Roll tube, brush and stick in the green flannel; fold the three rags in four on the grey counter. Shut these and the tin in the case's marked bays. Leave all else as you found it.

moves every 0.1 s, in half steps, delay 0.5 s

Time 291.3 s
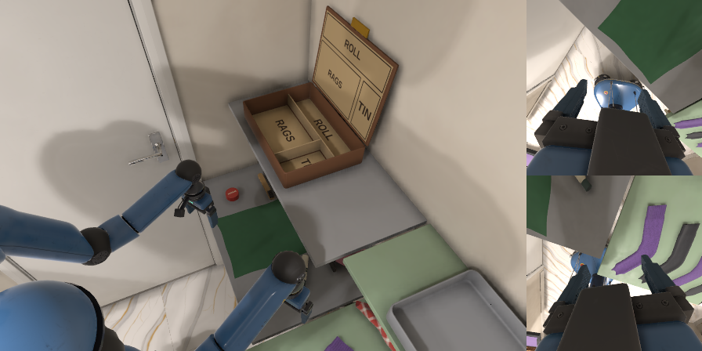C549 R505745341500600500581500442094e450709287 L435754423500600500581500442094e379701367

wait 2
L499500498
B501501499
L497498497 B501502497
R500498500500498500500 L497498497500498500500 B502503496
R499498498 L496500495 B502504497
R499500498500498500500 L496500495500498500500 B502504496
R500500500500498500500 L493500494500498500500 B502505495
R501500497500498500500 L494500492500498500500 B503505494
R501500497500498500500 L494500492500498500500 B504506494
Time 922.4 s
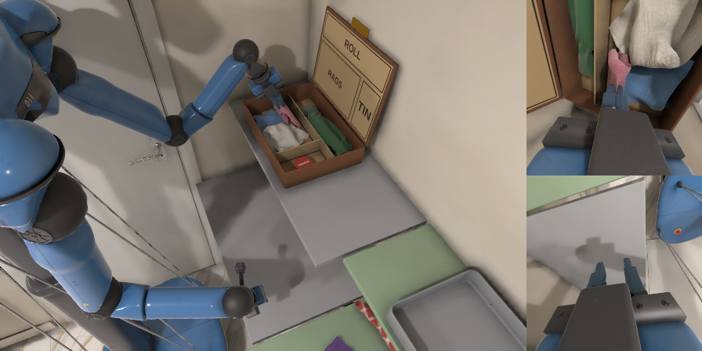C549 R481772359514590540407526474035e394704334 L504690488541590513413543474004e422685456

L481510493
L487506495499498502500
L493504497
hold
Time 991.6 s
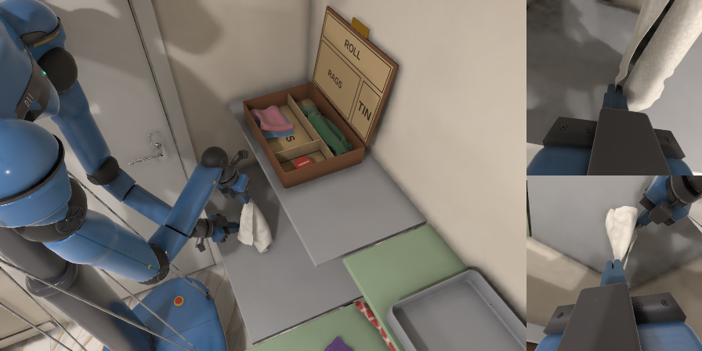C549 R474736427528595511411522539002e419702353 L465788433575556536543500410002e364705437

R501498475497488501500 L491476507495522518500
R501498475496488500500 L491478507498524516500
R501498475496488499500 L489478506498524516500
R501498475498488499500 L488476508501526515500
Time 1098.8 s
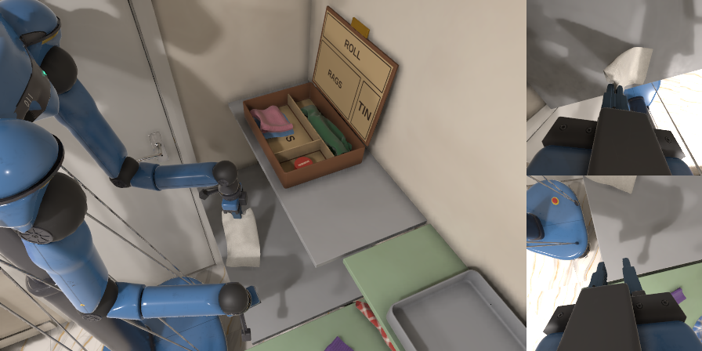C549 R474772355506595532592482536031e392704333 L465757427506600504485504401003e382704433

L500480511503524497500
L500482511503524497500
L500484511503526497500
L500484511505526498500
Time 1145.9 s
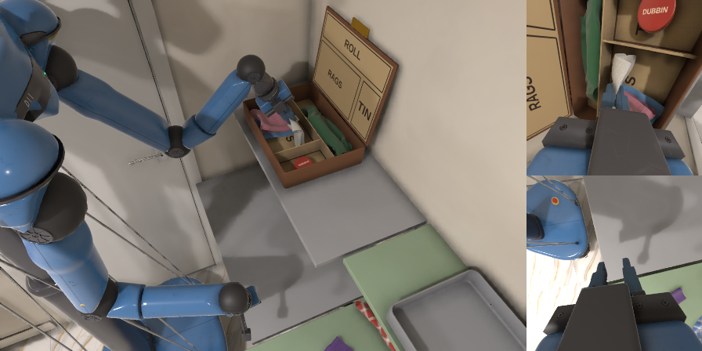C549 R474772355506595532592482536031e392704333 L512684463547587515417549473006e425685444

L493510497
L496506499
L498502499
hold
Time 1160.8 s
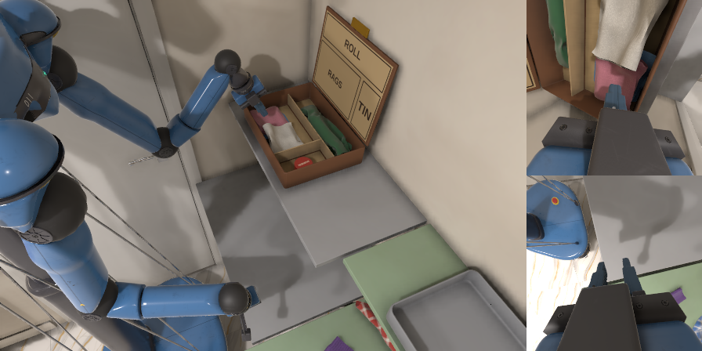C549 R474772355506595532592482536031e392704333 L492691482540590515416543467000e412692452

L520506469499500504500
L515512473498500506500
L508514479498500506500
L503514486499500504500
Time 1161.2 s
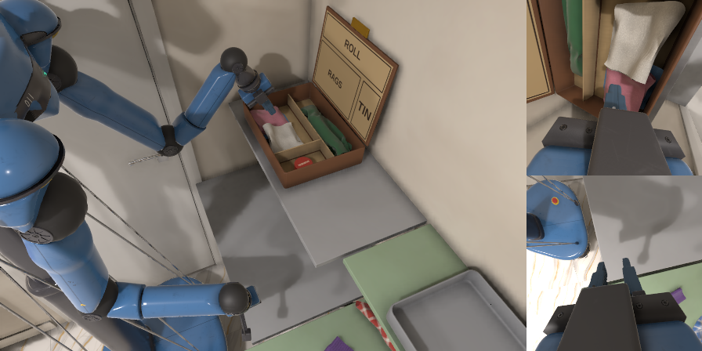C549 R474772355506595532592482536031e392704333 L499688479542589516417545468000e417690451

L500512489499500502500
hold
hold
L500500500
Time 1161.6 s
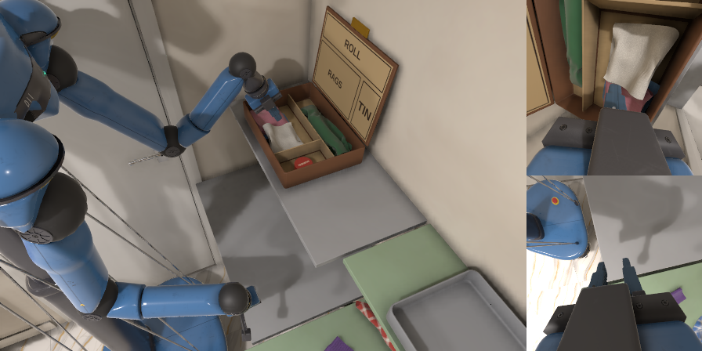C549 R474772355506595532592482536031e392704333 L503690473539591515415542467000e420688448

hold
hold
L498504499499500502500
L496510499
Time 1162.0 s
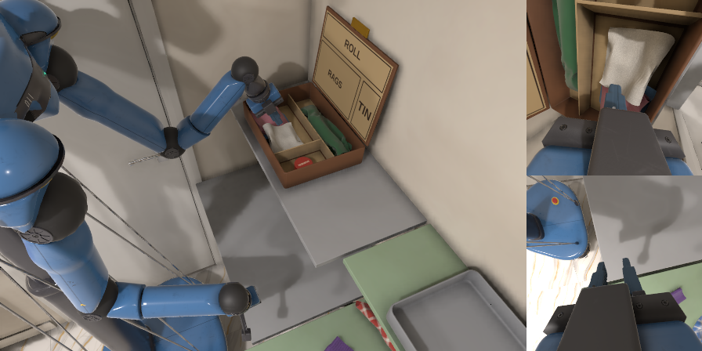C549 R474772355506595532592482536031e392704333 L503692471538591515415541467000e420688447

L496514500499500504500
L492512499
L489508496499500502500
L487506495
L485504494
L481502493
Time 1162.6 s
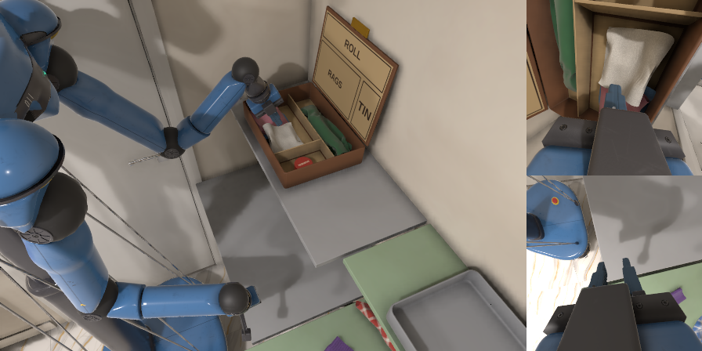C549 R474772355506595532592482536031e392704333 L503693471537592514414540467000e419689447

L479502492
L481504493
L485506494
L489508496499500502500
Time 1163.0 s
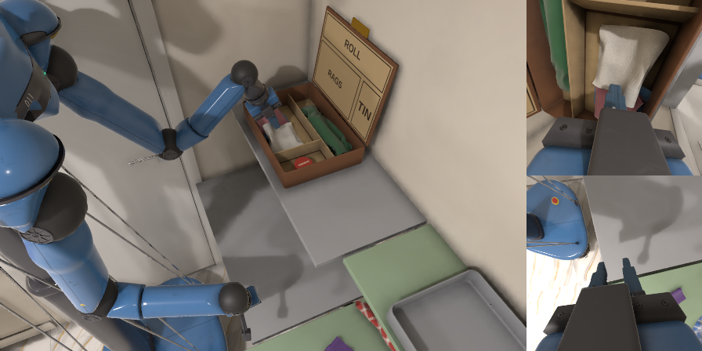C549 R474772355506595532592482536031e392704333 L500696470535592514414538467000e418690447

L493510497
L496512499499500502500
L498512499499500504500
L498508499
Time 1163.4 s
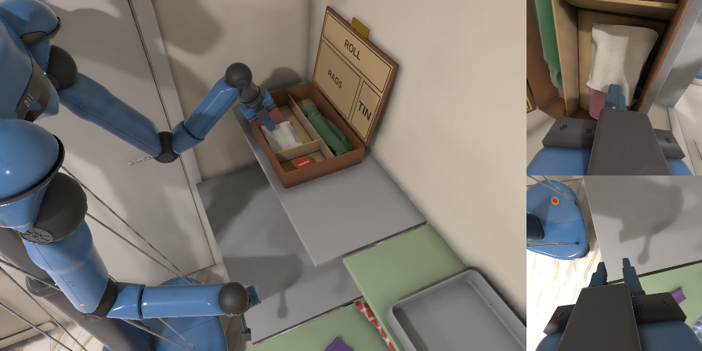C549 R474772355506595532592482536031e392704333 L496696469536592514414538467000e415692446

L498504499
hold
hold
hold
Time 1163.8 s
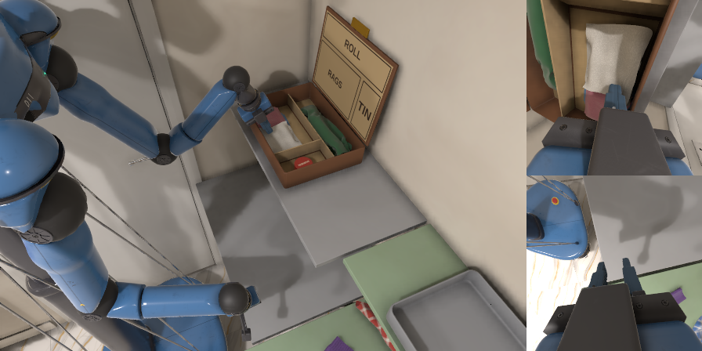C549 R474772355506595532592482536031e392704333 L495699468535593513413537467000e413693445

L502490501501500498500
L503480503502500494500
L505472504504500491500
L507466503504500491500
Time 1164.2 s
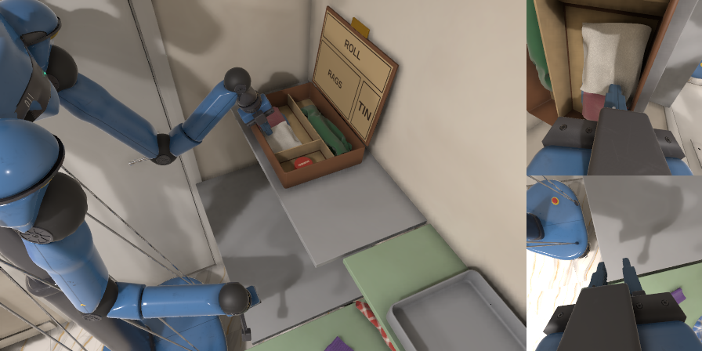C549 R474772355506595532592482536031e392704333 L494700468534593513413536466000e413693445

L512462502504500489500
L514462501504500489500
L515464499504500489500
L517464500504500489500
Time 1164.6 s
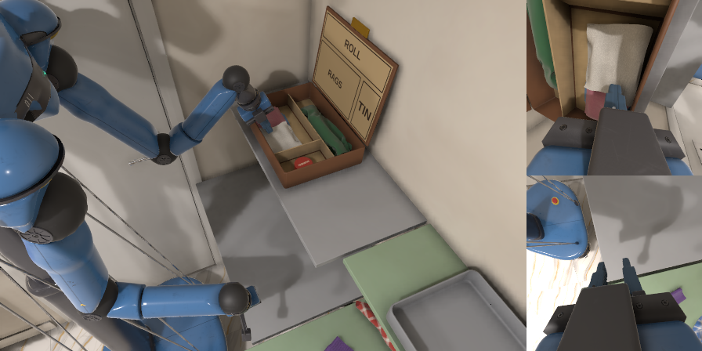C549 R474772355506595532592482536031e392704333 L495697468536592514414539467000e413693445

L515464499504500489500
L511464498504500489500
L510466495504500489500
L508472495504500491500
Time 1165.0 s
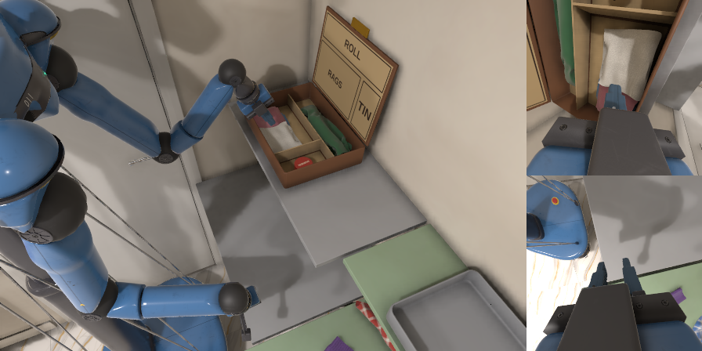C549 R474772355506595532592482536031e392704333 L498689469543588517417547468000e415692445

L506480496503500493500
L505484498
L503492499501500498500
L500498500
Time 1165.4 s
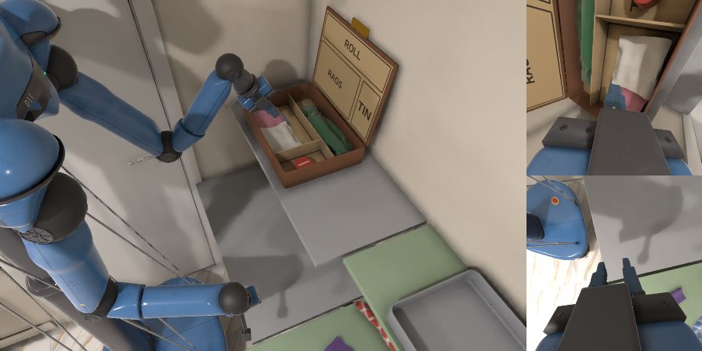C549 R474772355506595532592482536031e392704333 L501681468551584520422555470000e417690445

hold
hold
L504482500502500494510
L511464498504500489500
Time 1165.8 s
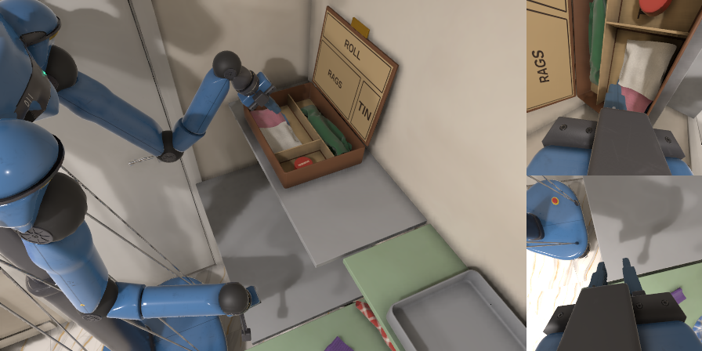C549 R474772355506595532592482536031e392704333 L502677467555581521424559471000e418690445

L520448499507500483500
L524438499508500479512
L529432498509500478500
L530432501508500479505
L529436503506500485500
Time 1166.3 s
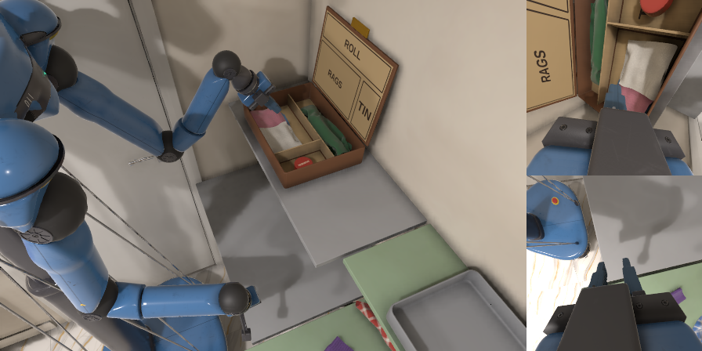C549 R474772355506595532592482536031e392704333 L502676468556580522425560471000e419690444

L531438503504500491505
L535440505502500494500
L536440506502500494505
L538440508502500494500
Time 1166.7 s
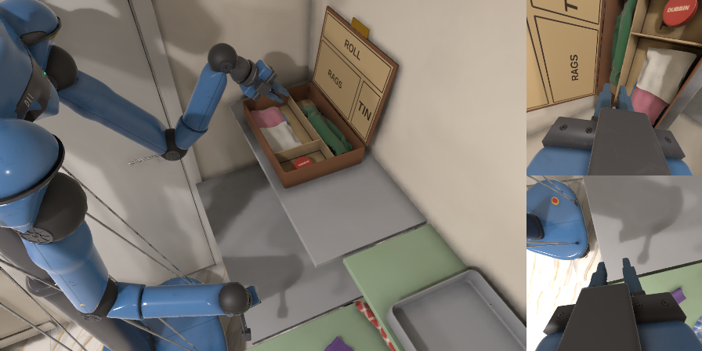C549 R474772355506595532592482536031e392704333 L508663467567570526435572475015e422687444

L538442508502500494505
L539444509502500494500
L541448510
L541450510499500502500
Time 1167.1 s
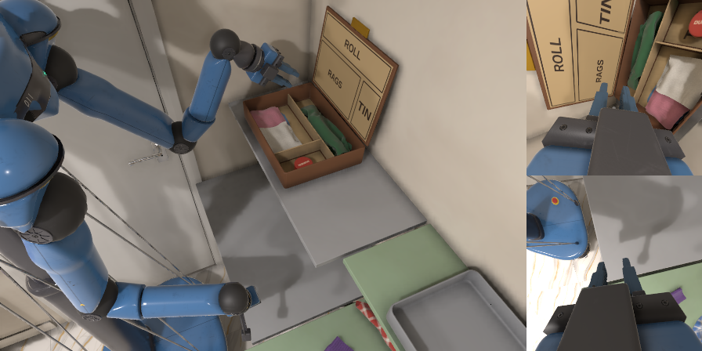C549 R474772355506595532592482536031e392704333 L515649468572563528441578477025e431680445

L543452510498500506503
L547456512498500506500
L547458512498500506500
L542462512497500507500
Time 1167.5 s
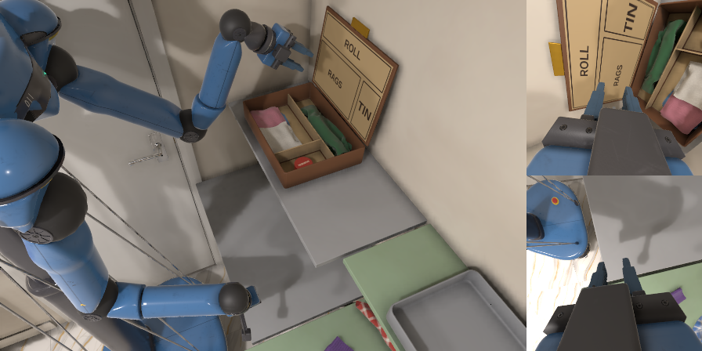C549 R474772355506595532592482536031e392704333 L523636470575560529444580479035e440670446

L537468510498500506500
L529476509499500504500
L519484505497500501503
L509492504
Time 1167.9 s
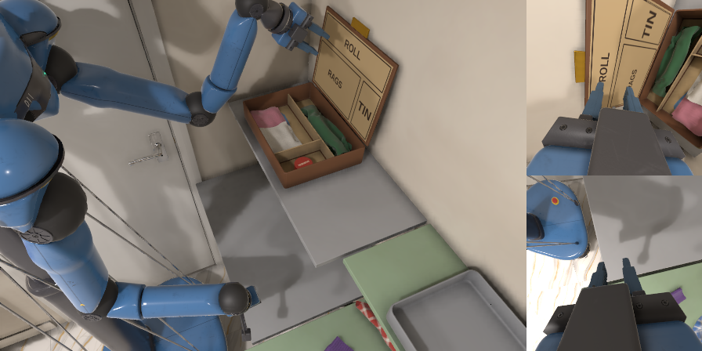C549 R474772355506595532592482536031e392704333 L533626472573562528442578478038e448657448

hold
hold
hold
hold
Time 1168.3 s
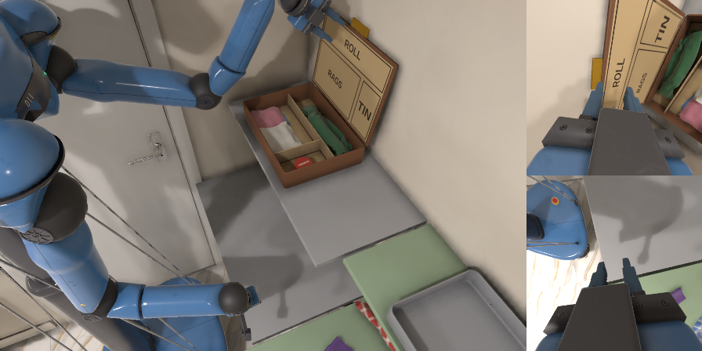C549 R474772355506595532592482536031e392704333 L542619475570566527438575476038e453644450

hold
L504500501503500497500
L509502504505500491500
L515504506506502485500
L517504507507502481503
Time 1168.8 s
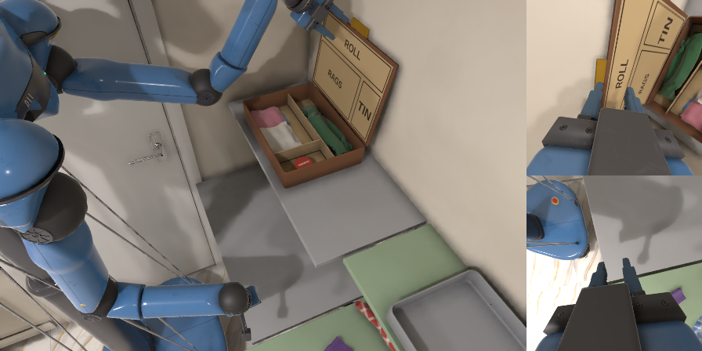C549 R474772355506595532592482536031e392704333 L543618475570566527438575476041e454642450

L518506509508500479500
L519506507508500479500
L519504507507500481500
L517504507507500481500
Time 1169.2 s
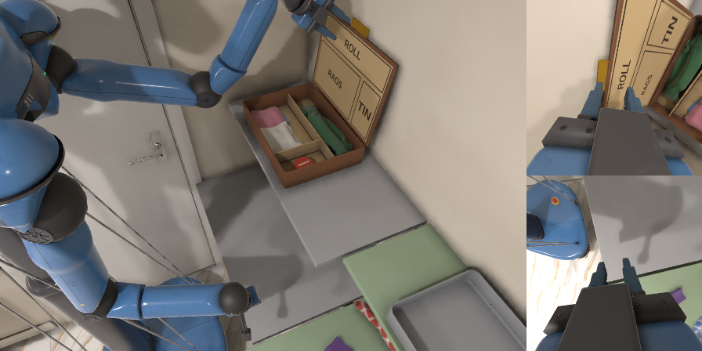C549 R474772355506595532592482536031e392704333 L545618476573563528442578478041e453644450

L515504506507500481500
L515502506507500483500
L510502506504500489500
L505502504503500493500
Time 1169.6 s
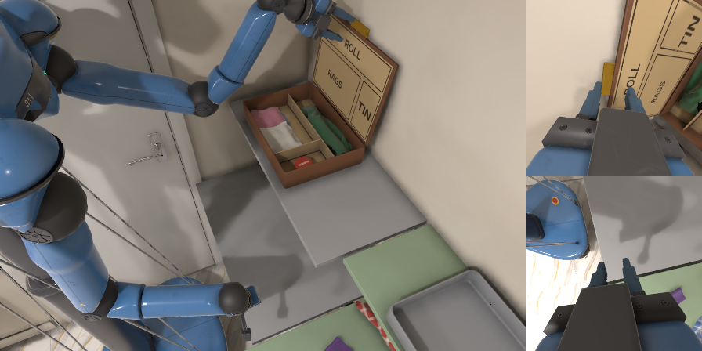C549 R474772355506595532592482536031e392704333 L549620477581549531454587483044e451651450

L502502501
L500500500501500498500
hold
hold
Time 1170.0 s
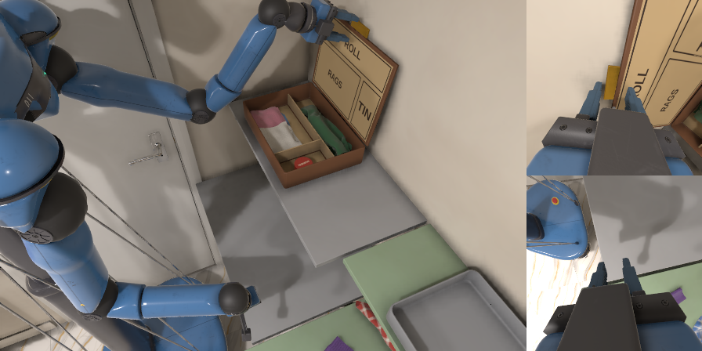C549 R474772355506595532592482536031e392704333 L552621479587537533465593487044e448657449

L502500501499500502503
L506504502499500504500
L507506503498500506504
L507506503497498507500
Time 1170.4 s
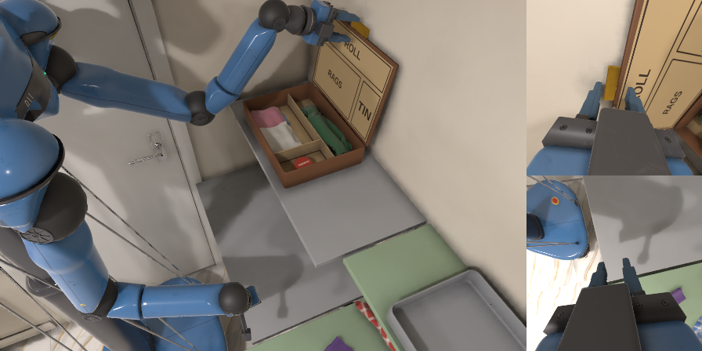C549 R474772355506595532592482536031e392704333 L553621479588534534468594488044e447658449

L507506503497498507500
L507506503495500507500
L506504502
L504502501499500502500
L504500501
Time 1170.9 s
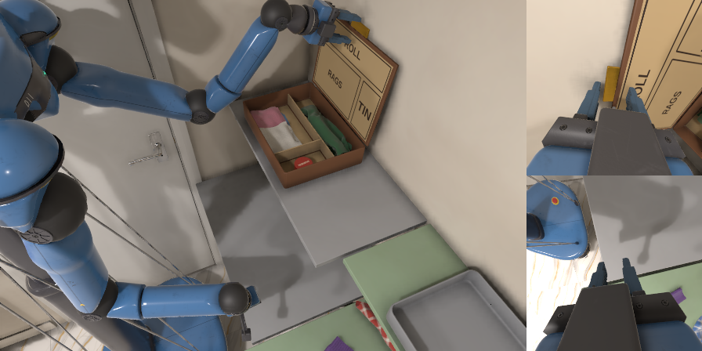C549 R474772355506595532592482536031e392704333 L554622479587537533465593487048e448657449

hold
L502498501
L502500501
L502500501
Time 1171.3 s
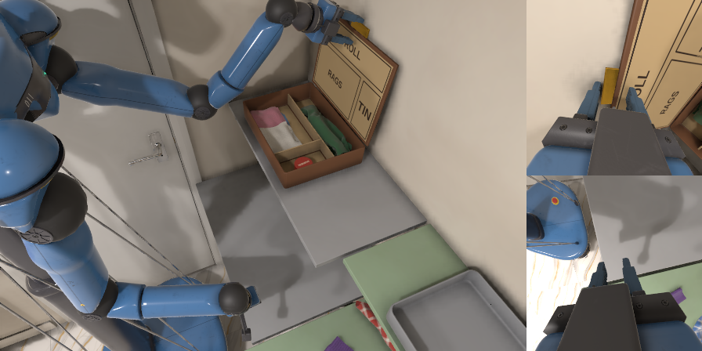C549 R474772355506595532592482536031e392704333 L556623480585542533461591485048e449654450

L502500501
L504500501500500500503
L506500502500500500503
L506500502500500500503
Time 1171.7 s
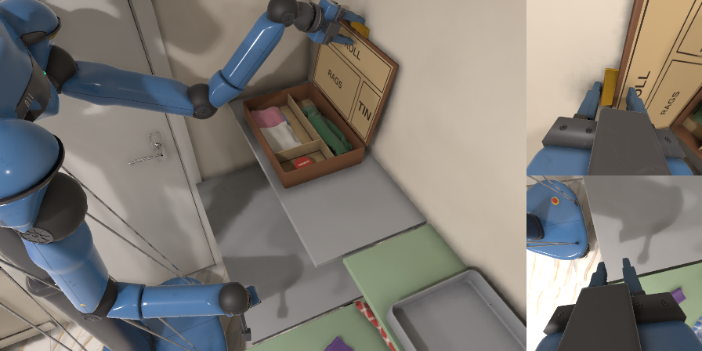C549 R474772355506595532592482536031e392704333 L556623480584542533461591485048e449653450

L504498501
hold
hold
hold
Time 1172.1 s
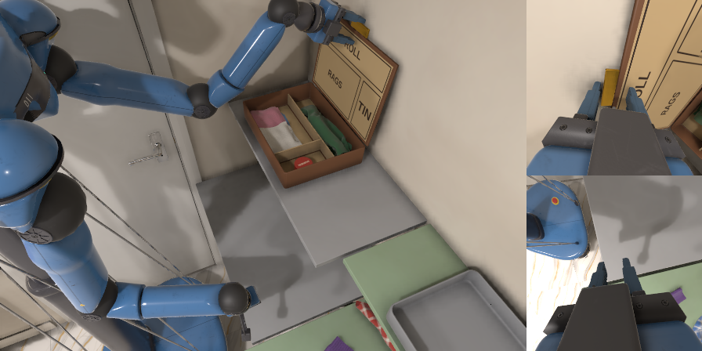C549 R474772355506595532592482536031e392704333 L557623480585542533461591485048e450653450

hold
hold
L504500501502500494500
L505500504504502489500
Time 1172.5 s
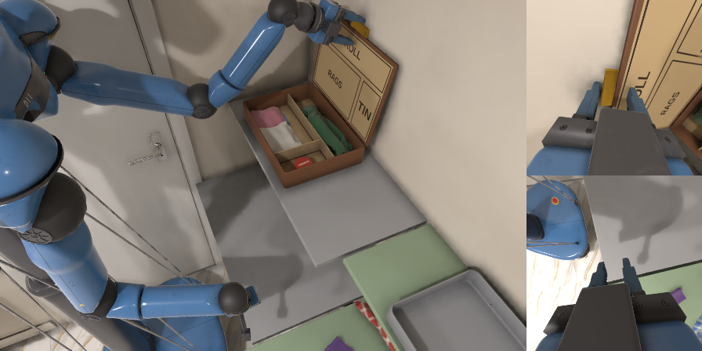C549 R474772355506595532592482536031e392704333 L557623480584542533461591485050e450653450

L505502504505502487500
L503502503504500489500
L501502503503500493500
hold
hold
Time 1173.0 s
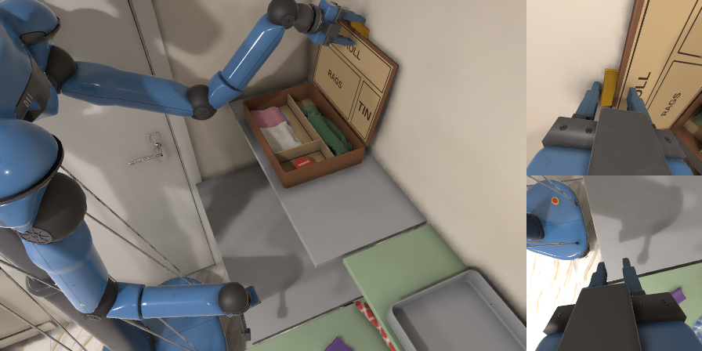C549 R474772355506595532592482536031e392704333 L557624480586539533463592485050e449654450

hold
hold
L500500500
L500502500
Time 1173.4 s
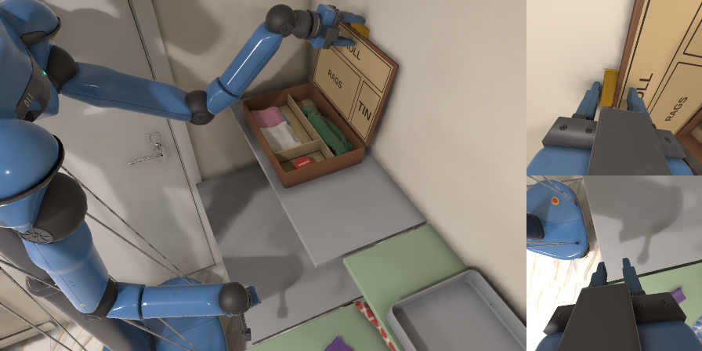C549 R474772355506595532592482536031e392704333 L557624481588532534470595488051e447658450

hold
L500502500
L500502500
hold
L498502499
L498504499
hold
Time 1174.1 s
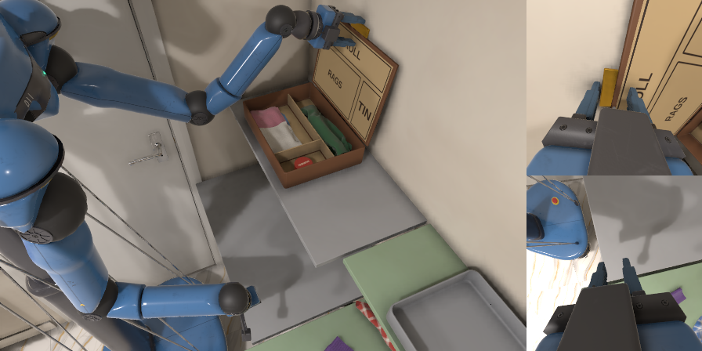C549 R474772355506595532592482536031e392704333 L557624481588532534470595488051e447659450

L500502500
L500504500
L500504500499500502500
L500506500
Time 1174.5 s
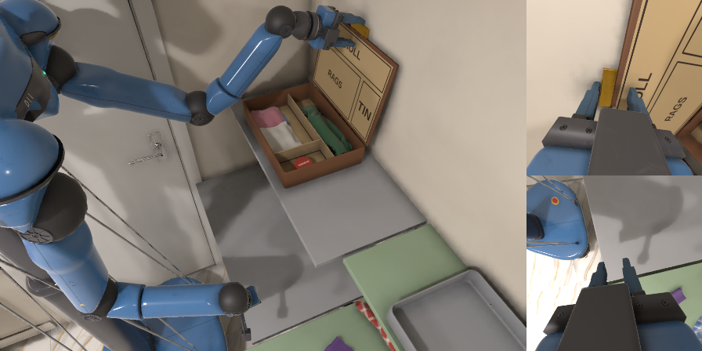C549 R474772355506595532592482536031e392704333 L557625481588532534470595488051e447659450

hold
L500508500
L500500500
hold
hold
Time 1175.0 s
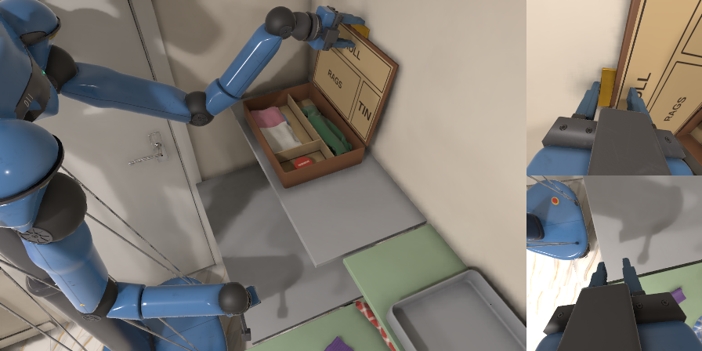C549 R474772355506595532592482536031e392704333 L557625481588532534470595488051e446659450

L500500500500500500500
hold
hold
L500502500
L500504500
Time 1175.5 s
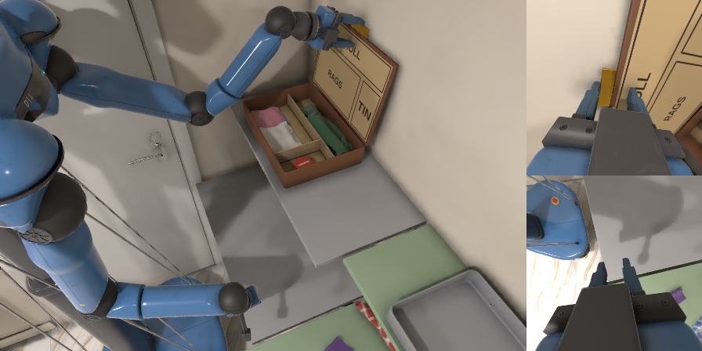C549 R474772355506595532592482536031e392704333 L557625481588533534470595488051e446659450

L500506500499498502500
hold
L498506499
L494506498
L491506496
L489504496
L487504495
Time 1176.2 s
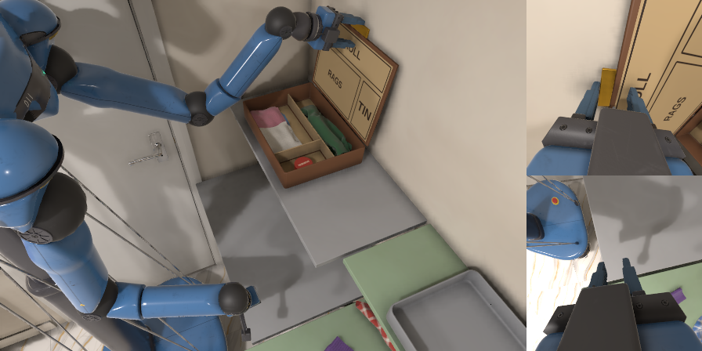C549 R474772355506595532592482536031e392704333 L557625481588532535470595488052e446659449

L487504495
L487504495
L489506496499500504500
L489506496
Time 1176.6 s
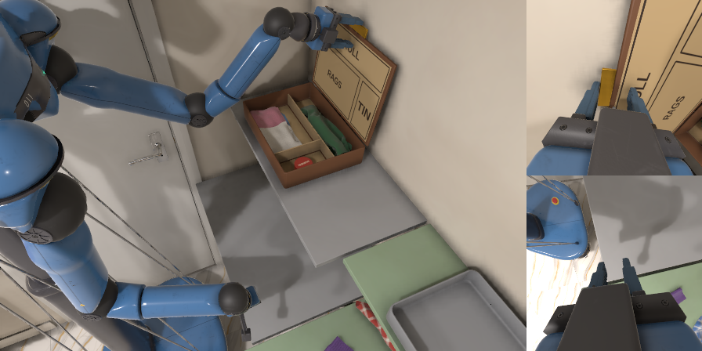C549 R474772355506595532592482536031e392704333 L555625480588532535470595488052e446660449

L489506496499500504500
L493506497
hold
hold
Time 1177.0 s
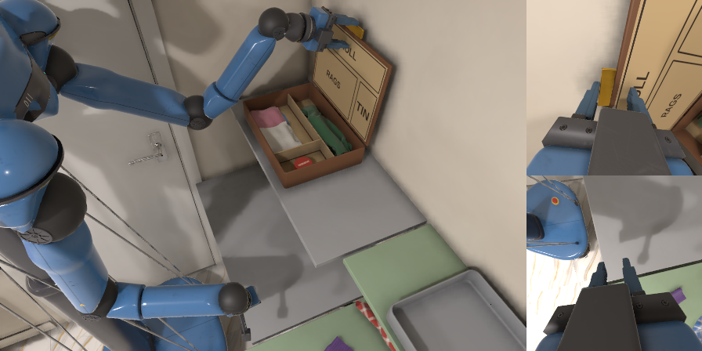C549 R474772355506595532592482536031e392704333 L552625479588532535470595488052e445662449

hold
L499508497499502504500
L493510495498502506500
L488510493497500507500
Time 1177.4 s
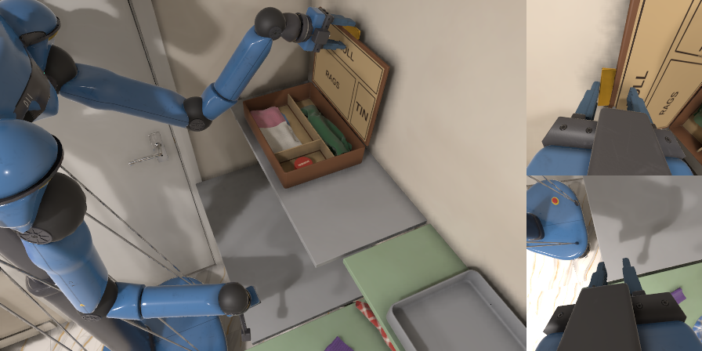C549 R474772355506595532592482536031e392704333 L550624478588533535469594488052e445663448

L484510492497500507500
L482510491497500507500
L482510491497502507500
L484510492497502507500
L483510493497500507500
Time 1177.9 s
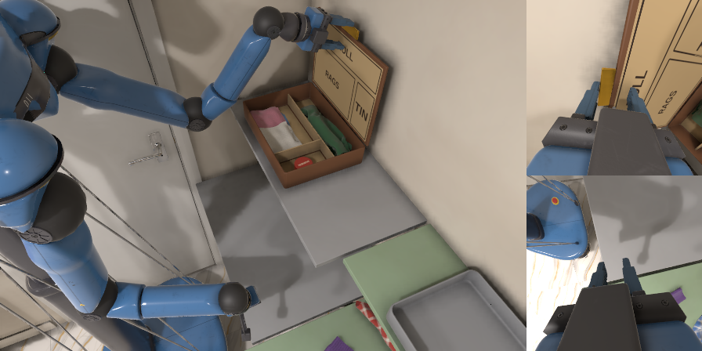C549 R474772355506595532592482536031e392704333 L549624478588534534468594487052e444663448

L485510494497500507500
L491510496
L498506499497500507500
L504502501496500509500
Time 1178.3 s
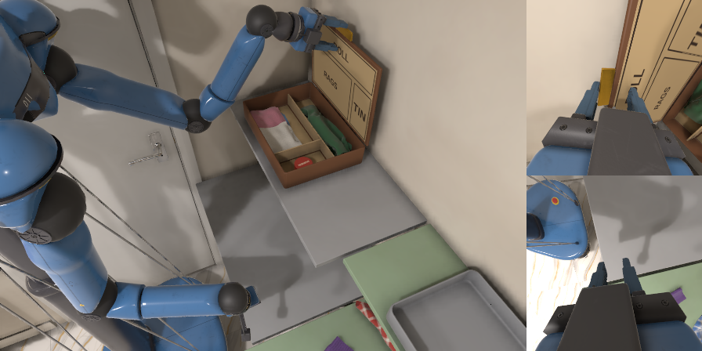C549 R474772355506595532592482536031e392704333 L544624476587537533465593486052e444664448

L506498502497500507500
L506496502498500506500
hold
L500498500499500502500
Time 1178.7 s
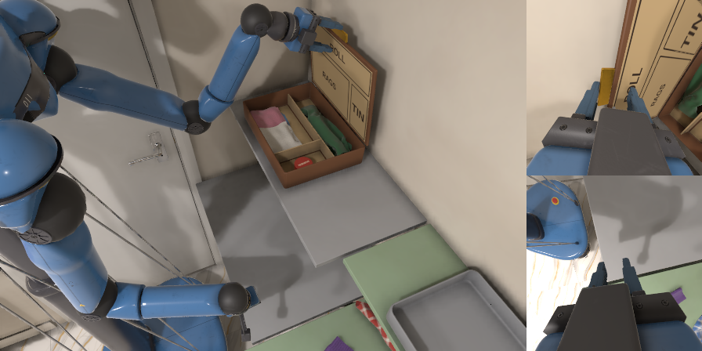C549 R474772355506595532592482536031e392704333 L541624475586540533463592485052e443665447

hold
hold
L498498499
L500498500499500502496
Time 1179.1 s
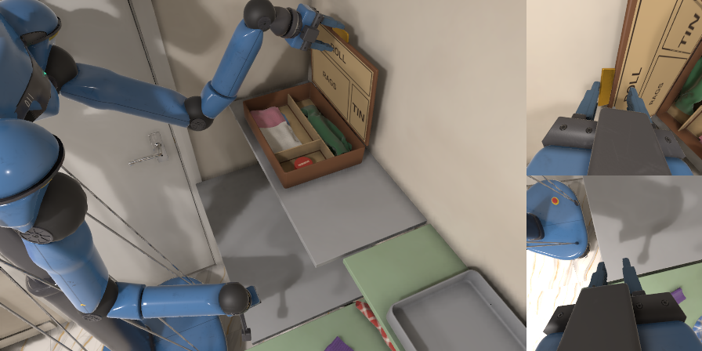C549 R474772355506595532592482536031e392704333 L542624475583545532458590484051e445662448

L507494503498500506500
L513490505496500511490
L512490507495500519500
L510494506493500523495
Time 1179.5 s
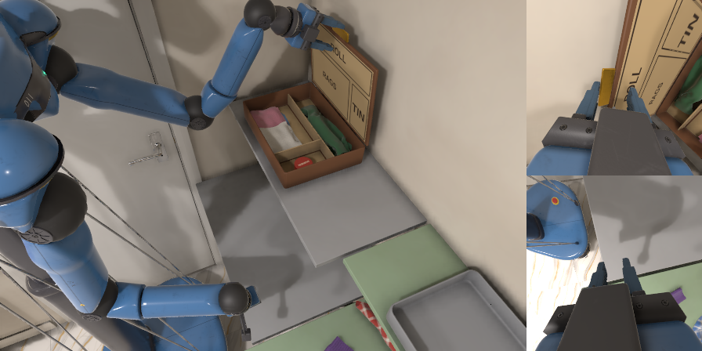C549 R474772355506595532592482536031e392704333 L542624475583545532458589484051e446661448

L507496505491500524500
L502498501489500524495
L496500499491500522500
L491502496493500519497
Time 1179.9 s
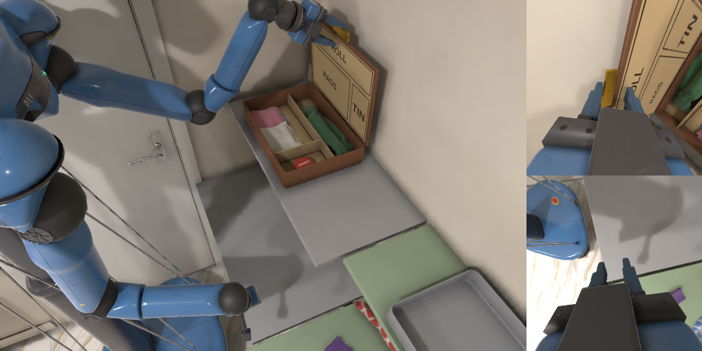C549 R474772355506595532592482536031e392704333 L544623475580551531452586482041e448657448

L474502490
L459506484
L455508483501502496500
L457508483502500494497
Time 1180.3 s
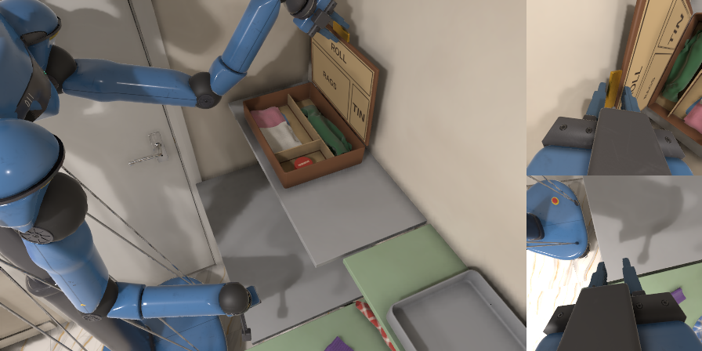C549 R474772355506595532592482536031e392704333 L545622476569567527438574476031e453645451

L459510484503500493500
L461510485504500491500
L462512487504500491500
L462514487504500491500
